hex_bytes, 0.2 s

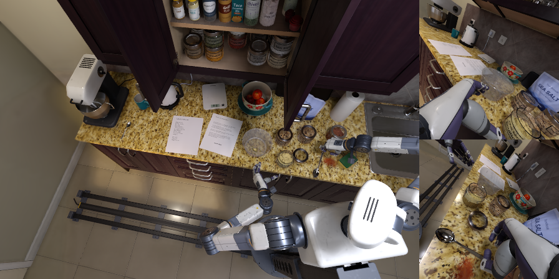R 603 1274 484, 7 100 -3, -87 7 49, 10, tips 18 29 106, 17 64 108, 7 44 74, -10 40 66, -21 39 59. L 252 1282 388, 60 42 68, 75 0 -66, 96, tips 15 13 123, 21 -105 124, 4 -106 125, -13 -107 122, -28 -104 102. Base. Camera 1389, -6 91 42, 100 6 0

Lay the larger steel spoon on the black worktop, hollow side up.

80080B7F77F47F6805E55800800800800800800800800800800800800800800800800800800800800800012800800800800800800800800800800800800800800800800800800
